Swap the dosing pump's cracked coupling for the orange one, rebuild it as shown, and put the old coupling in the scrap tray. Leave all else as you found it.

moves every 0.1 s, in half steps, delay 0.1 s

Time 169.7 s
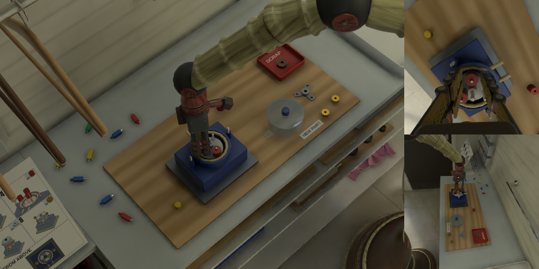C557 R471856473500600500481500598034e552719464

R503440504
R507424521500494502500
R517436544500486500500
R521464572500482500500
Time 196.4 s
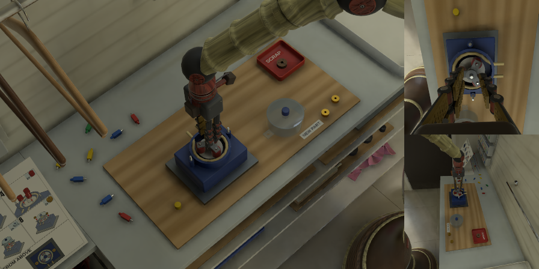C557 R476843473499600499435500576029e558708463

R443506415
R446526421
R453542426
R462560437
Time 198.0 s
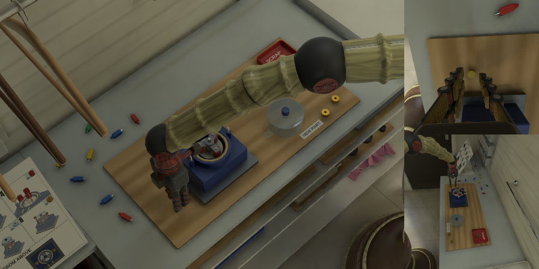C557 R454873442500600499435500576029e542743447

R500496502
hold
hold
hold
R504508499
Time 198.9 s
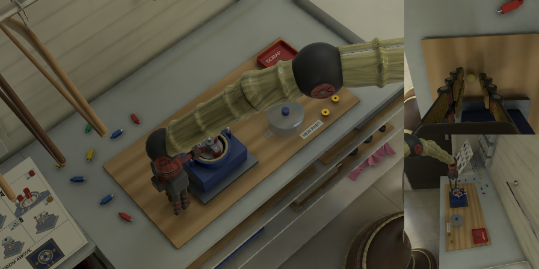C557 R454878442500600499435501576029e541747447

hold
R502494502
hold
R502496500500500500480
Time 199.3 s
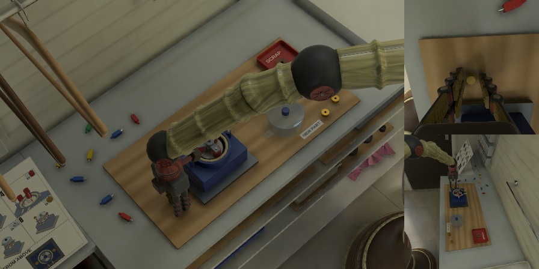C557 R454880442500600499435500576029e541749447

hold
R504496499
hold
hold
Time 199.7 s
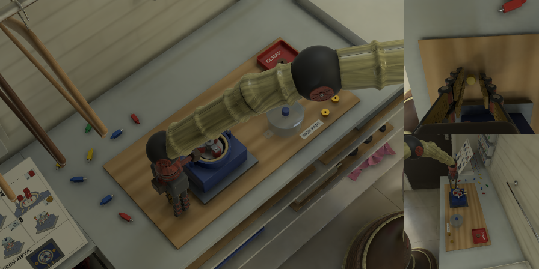C557 R454880442500600499435501576025e541749447

hold
hold
hold
hold
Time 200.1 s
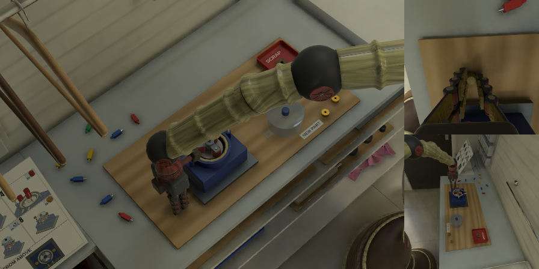C557 R454880442500600499435501576016e541749447

hold
hold
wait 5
R506464501
R507430503
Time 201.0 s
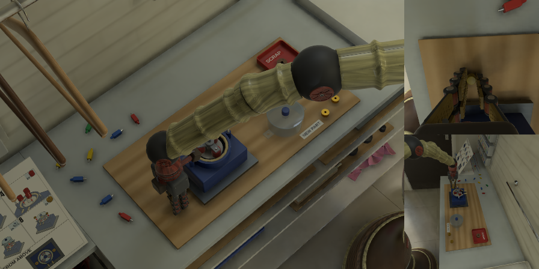C557 R454880442500600499435501576016e541749447

R507398507
R514392514
R520390525
R526396539
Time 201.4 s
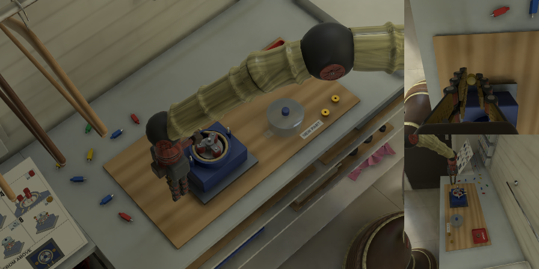C557 R456860444499600499435500576016e544734448

R538408553
R548420564
R556442577
R561460584
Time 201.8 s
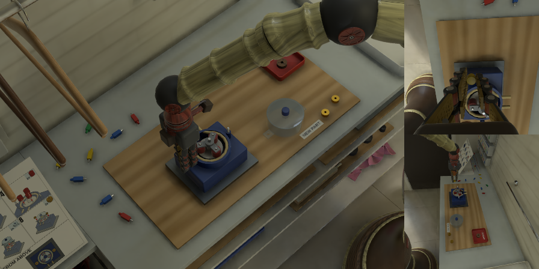C557 R464842456499600499435500576016e552716453

R561484586
R558502578
R540522553
R522528527
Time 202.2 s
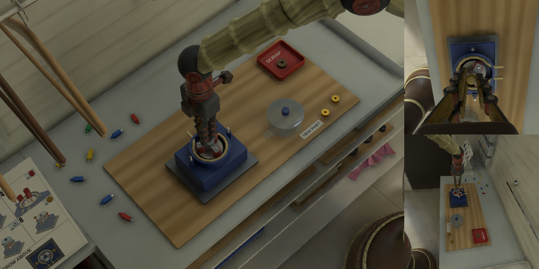C557 R476840473499600499435500576016e559707462

R509522507
hold
hold
hold
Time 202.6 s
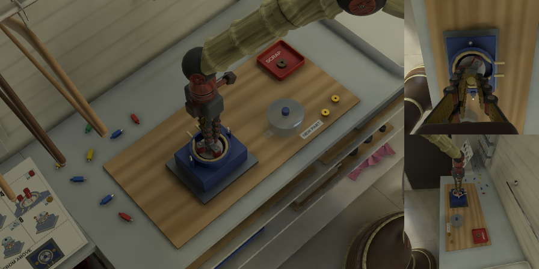C557 R477845475500600500435500576016e559708464

hold
R502496502
hold
R500498502
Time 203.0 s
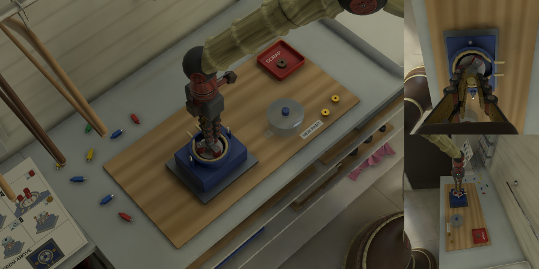C557 R477844475500600499435500576016e559708464

hold
hold
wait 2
R504498499
R502502498
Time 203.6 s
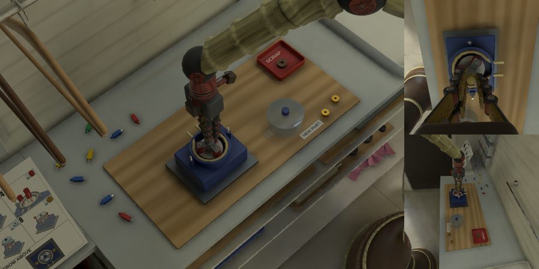C557 R477845475500600499435500576016e559708464

R502506498
R502506500
R504506501
R504504501
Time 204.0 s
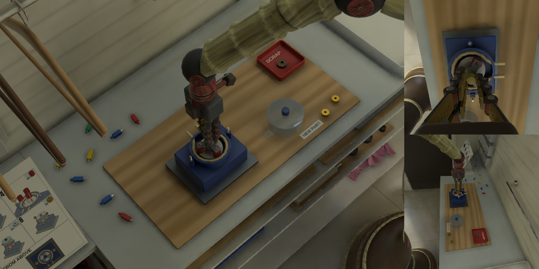C557 R477847475500600499435500576016e558710464

R504504499
R504504499
R504506499
R502506500
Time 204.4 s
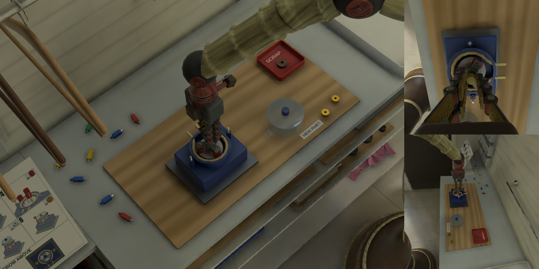C557 R477848475500600499435500576016e557711464

hold
R504496499
hold
hold
R504496501
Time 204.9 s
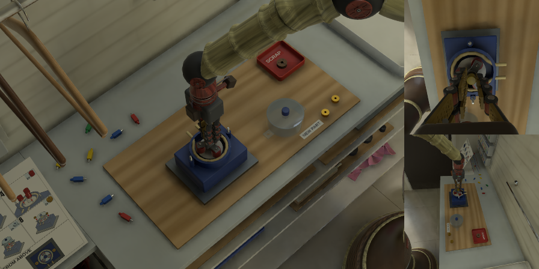C557 R477849475500600499435500576016e557711464

hold
hold
R502500500
R502504500
R504506499
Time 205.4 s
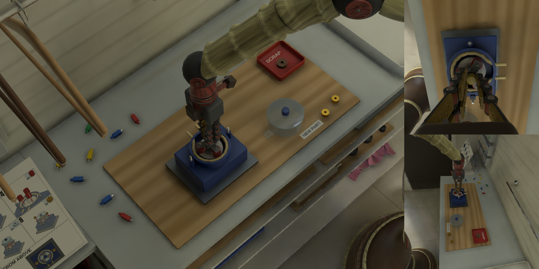C557 R477849475500600499435500576016e557711464

R504508501
hold
hold
R504502501
R504496501
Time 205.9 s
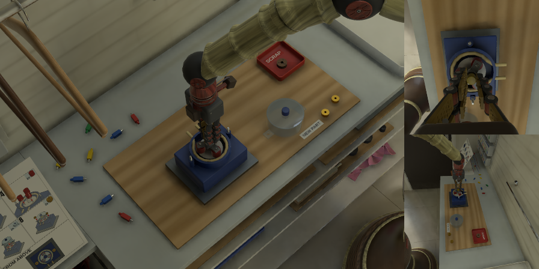C557 R477849475500600500435500576016e557712464

hold
hold
R504494501
R504492501
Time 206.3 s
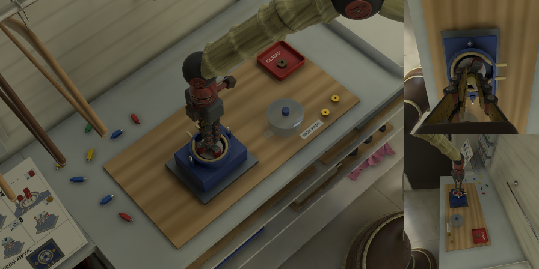C557 R477849475500600499435500576016e557711464

hold
hold
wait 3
R504494501500500500514
R504496501
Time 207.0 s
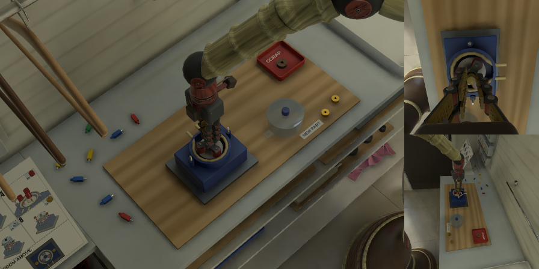C557 R477849475499600499435500576016e557711464

hold
hold
R502496500
hold
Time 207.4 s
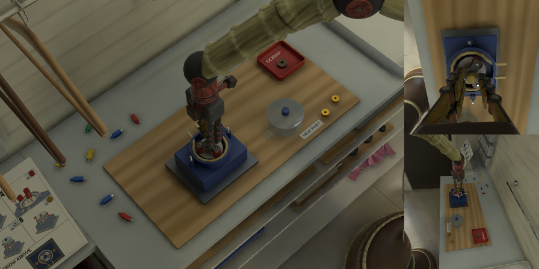C557 R477849475499600499435500576029e557711464

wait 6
R504496499
hold
hold
hold
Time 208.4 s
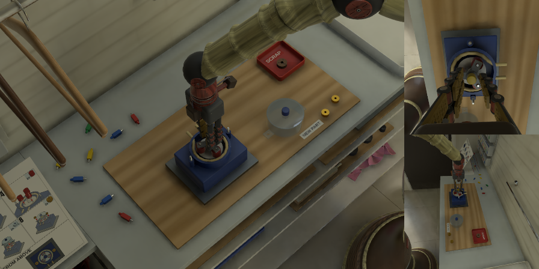C557 R477849475500600499435500576030e557711464

R507472503500500500504
R515450508
R540454526
R571480544
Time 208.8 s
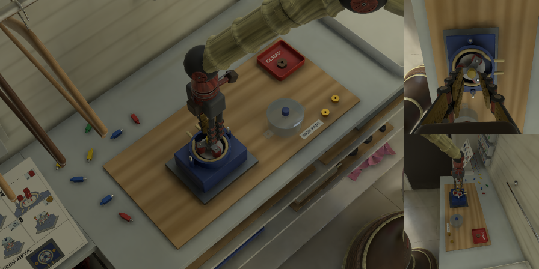C557 R479843476499600500435500576033e559707464

R585502552
R583510554
R581518553
R580522551
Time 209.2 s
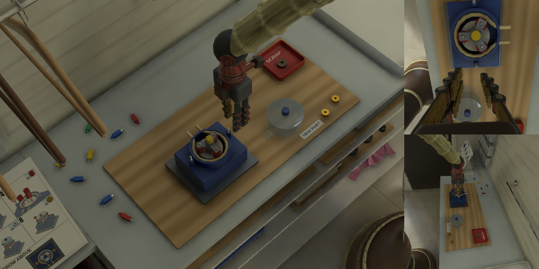C557 R496844487499600499435500576034e568700470

R580524551
R582526550
R580530551
R580532549
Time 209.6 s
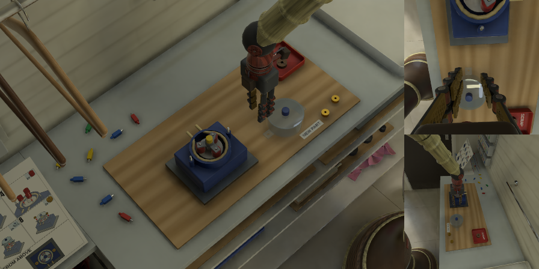C557 R513850498499600499435500576034e573698477

R575534545
R567534541
R551532531
R533528521
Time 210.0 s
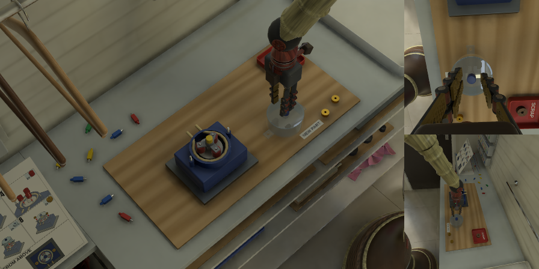C557 R528858507499600499435500576034e577699484

R518514510
hold
R502496500
hold
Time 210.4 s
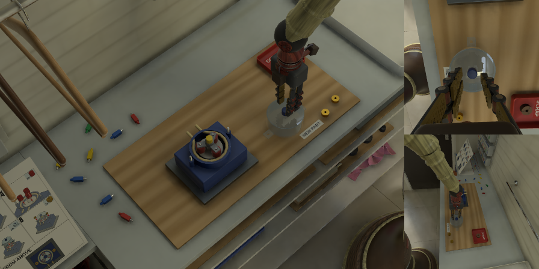C557 R530862509500600500435500576034e577701487

hold
hold
R502510502500498500500
R502524502
R502532500
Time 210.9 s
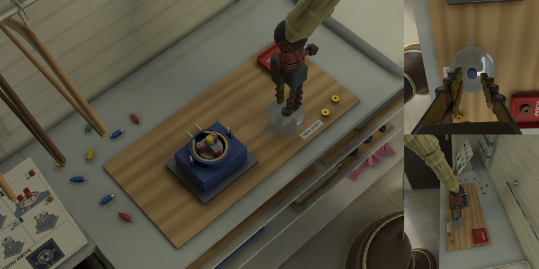C557 R530863509500600500434500575034e577702487

R502528500
R502516500
hold
hold
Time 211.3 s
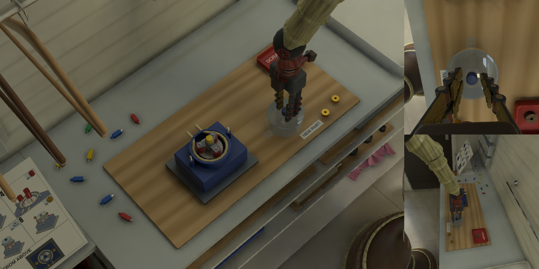C557 R530869509500600500434500575034e574707488

hold
R502496500498500502478
hold
R502496502500500500500
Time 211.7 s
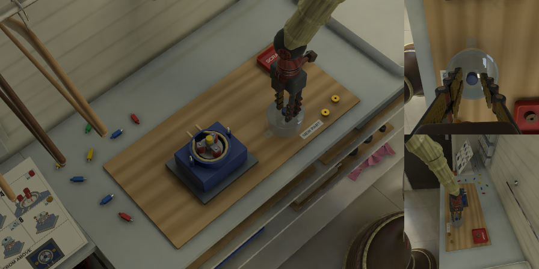C557 R530869509499600499434500575034e574707488

hold
hold
hold
hold
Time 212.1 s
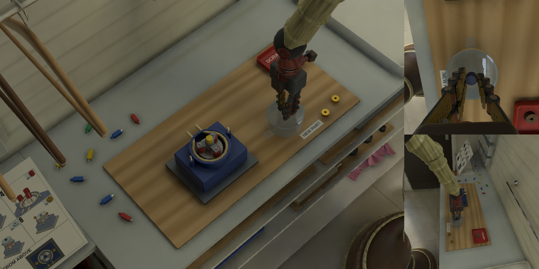C557 R530869509500600499434500575020e574706488

hold
hold
R504498499500500500490
hold
hold
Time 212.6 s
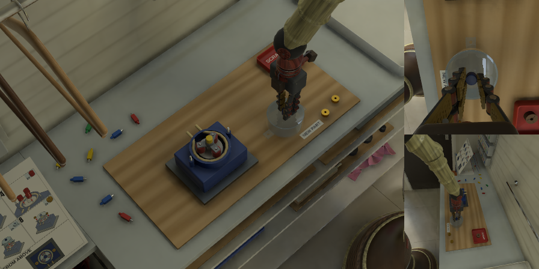C557 R530869509500600499434500575020e574707488

hold
hold
hold
R502468500
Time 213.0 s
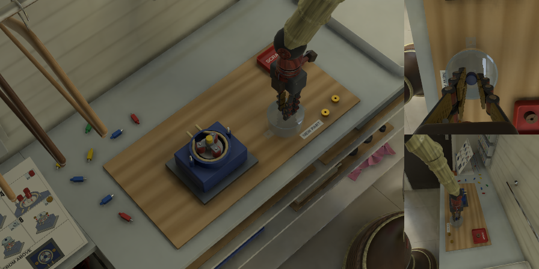C557 R530869509500600499434500575019e574706488

R500436498
R487410494
R478402485
R460404476
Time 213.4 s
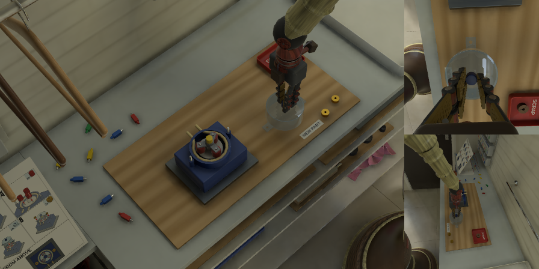C557 R529856508499600500434500575019e578699485

R449412467
R437426459
R428434454
R424446449
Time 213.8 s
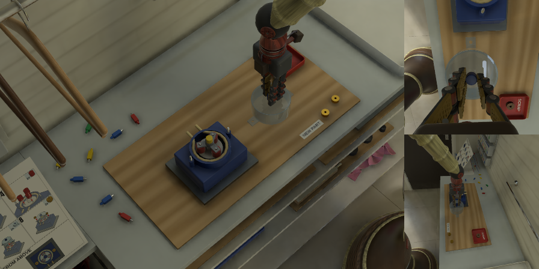C557 R517839500500600500434500575019e581690478

R421454447
R419464445
R417472444500502502500
R415482444
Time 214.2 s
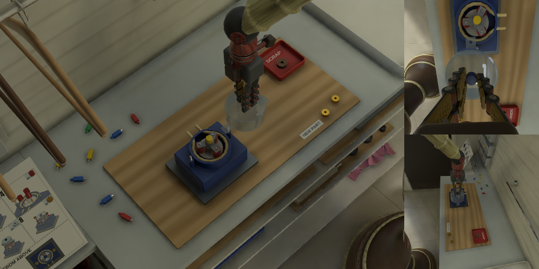C557 R499830489500600500434501575019e576690471

R417490444
R423506447
R432518453
R461532471
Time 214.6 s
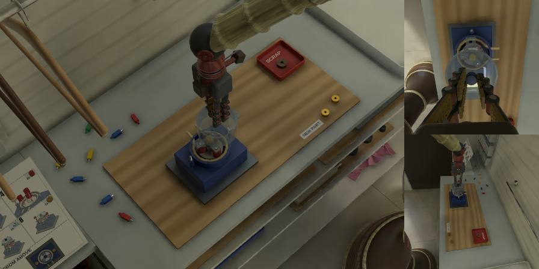C557 R481830477501600500435500576019e567697465

R488534490
R504522501
hold
hold
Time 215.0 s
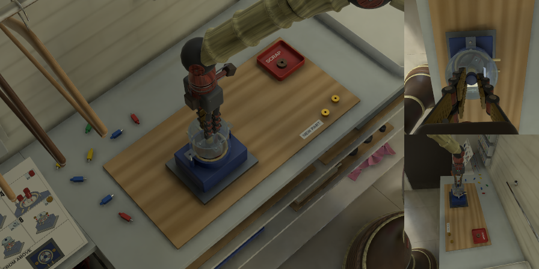C557 R477837475499600500435500576019e562703464

hold
hold
R502500500
R502504502
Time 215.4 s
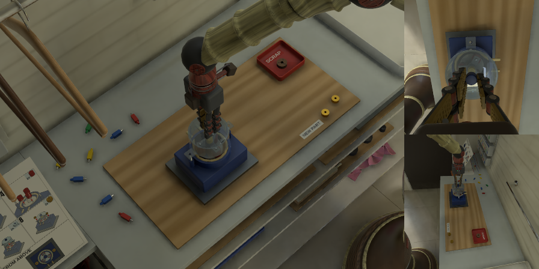C557 R477837475499600500435500576019e562704464

R502506502
R504506501
R504506499
R504506499
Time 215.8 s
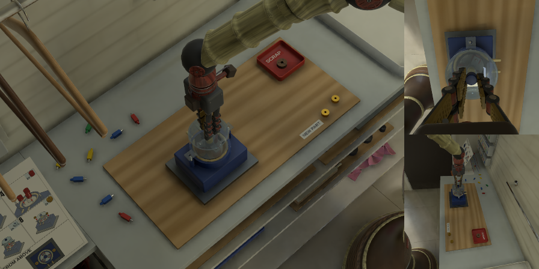C557 R477839475499600500435500576019e561705464

R502508500
R502496500
hold
hold
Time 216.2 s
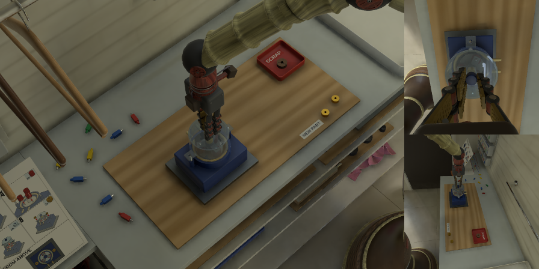C557 R477839475500600500435500576019e560705464

hold
hold
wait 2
R502494498498498500500
R502490498498496500500
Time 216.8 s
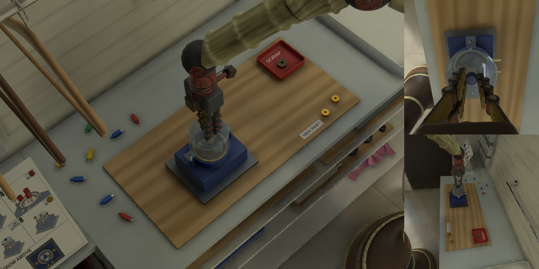C557 R477839475500600500434500576019e561705464

R502492500
R502496500500498502500
R502504500
R502508500
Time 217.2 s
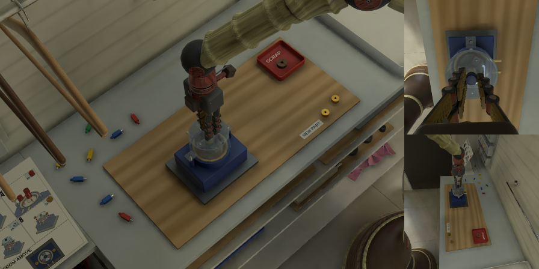C557 R477839475500600500433500574019e560705464

R502508500
R502506500
R502504500
R502506500
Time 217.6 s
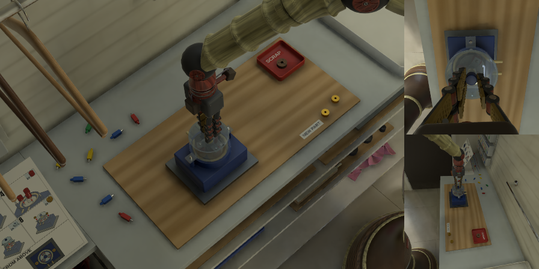C557 R477842475500600500433500574019e560707464

R502506500
R504508499
R504504499
R504500499
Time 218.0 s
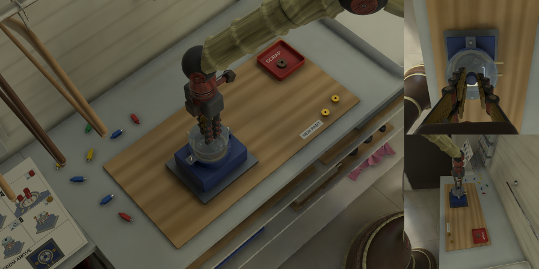C557 R477844475500600500433500574019e559708464

hold
hold
R502496500
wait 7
R504496499500500500514
hold
hold
hold
hold
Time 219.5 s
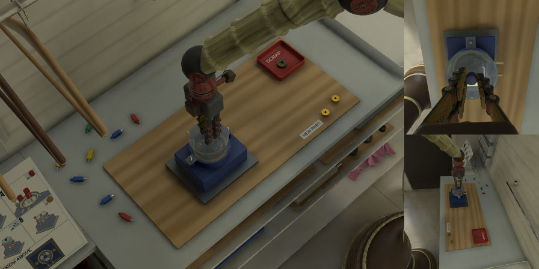C557 R477843475500600500433500574019e559708464

hold
hold
R502496502
hold
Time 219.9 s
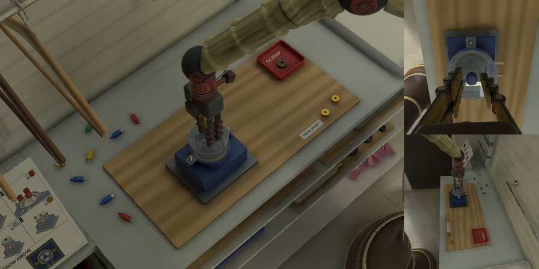C557 R477844475500600500433500574034e559708464

hold
R508470503500502500500
R520450509
R549456527498506502500
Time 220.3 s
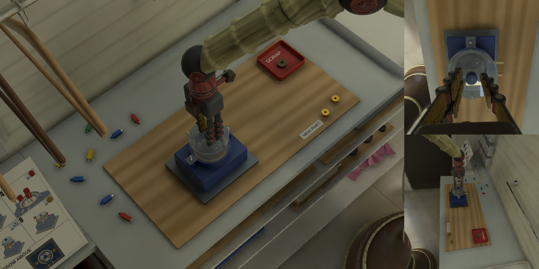C557 R478842475500600500433500574034e560707464

R581486545498508500500
R597508554500510500500
R593520555500510500500
R592528551500510498500
